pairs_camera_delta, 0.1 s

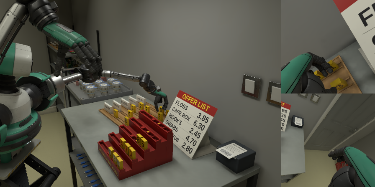R -172 -57 640, 1 94 33, 99 2 -11, 96, tips 15 -12 123, 21 106 124, 4 106 125, -13 107 122, -28 104 102. L 122 92 1423, 2 94 34, -83 20 -52, 32, tips 15 -23 124, 24 -70 126, 6 -70 125, -10 -40 66, -21 -40 59. Base. Camera 660, -1 -94 -34

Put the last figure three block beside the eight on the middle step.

R: position x=+0 y=+0 z=+0 | L: position x=+0 y=+7 z=+2 grip=-8 thumb thumb_x=+0 thumb_y=-4 thumb_z=+0 index index_x=+0 index_y=+6 index_z=+0 middle middle_x=+0 middle_y=+5 middle_z=+0 ring ring_x=+0 ring_y=+0 ring_z=+0 little little_x=+0 little_y=+0 little_z=-1 | base forward=+0 left=+0 turn_left=+0.0
